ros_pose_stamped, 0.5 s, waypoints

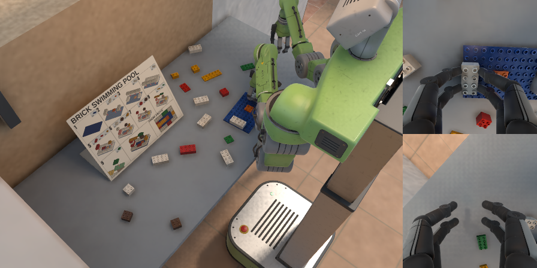R 473 -503 69, 0 0 -100, -77 63 0, 45, tips 18 -31 147, 18 30 147, -18 31 147, -18 -31 147. L 387 -211 31, 0 0 -100, -12 99 0, 25, tips 18 20 146, 18 -21 146, -18 -21 145, -18 20 145. Base. Camera -89 746 1249, 36 -43 -82, -77 -64 0
right_pose: {position: {x: 0.4728, y: -0.5030, z: 0.0695}, orientation: {x: 0.428, y: -0.904, z: -0.001, w: 0.002}}
right_gripper: {position: 0.0450}
right_thumb: {thumb_x: 0.0184, thumb_y: -0.0305, thumb_z: 0.1466}
right_index: {index_x: 0.0184, index_y: 0.0304, index_z: 0.1467}
right_middle: {middle_x: -0.0184, middle_y: 0.0307, middle_z: 0.1469}
right_ring: {ring_x: -0.0184, ring_y: -0.0307, ring_z: 0.1469}
left_pose: {position: {x: 0.3867, y: -0.2106, z: 0.0306}, orientation: {x: -0.059, y: 0.998, z: 0.001, w: 0.001}}
left_gripper: {position: 0.0250}
left_thumb: {thumb_x: 0.0182, thumb_y: 0.0205, thumb_z: 0.1456}
left_index: {index_x: 0.0184, index_y: -0.0205, index_z: 0.1458}
left_middle: {middle_x: -0.0184, middle_y: -0.0210, middle_z: 0.1454}
left_ring: {ring_x: -0.0184, ring_y: 0.0201, ring_z: 0.1454}
base: {forward: 0.0000, left: 0.0000, turn_left: 0.000}

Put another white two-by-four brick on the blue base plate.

right_pose: {position: {x: 0.4723, y: -0.5026, z: 0.0701}, orientation: {x: 0.428, y: -0.904, z: -0.001, w: 0.002}}
right_gripper: {position: 0.0448}
right_thumb: {thumb_x: 0.0184, thumb_y: -0.0305, thumb_z: 0.1462}
right_index: {index_x: 0.0184, index_y: 0.0305, index_z: 0.1467}
right_middle: {middle_x: -0.0184, middle_y: 0.0308, middle_z: 0.1469}
right_ring: {ring_x: -0.0184, ring_y: -0.0308, ring_z: 0.1468}
left_pose: {position: {x: 0.3854, y: -0.2091, z: 0.0139}, orientation: {x: -0.059, y: 0.998, z: 0.001, w: 0.001}}
left_gripper: {position: 0.0103}
left_thumb: {thumb_x: 0.0182, thumb_y: -0.0035, thumb_z: 0.1347}
left_index: {index_x: 0.0184, index_y: 0.0144, index_z: 0.1279}
left_middle: {middle_x: -0.0184, middle_y: 0.0130, middle_z: 0.1284}
left_ring: {ring_x: -0.0184, ring_y: -0.0138, ring_z: 0.1284}
base: {forward: -0.0001, left: 0.0001, turn_left: 0.000}
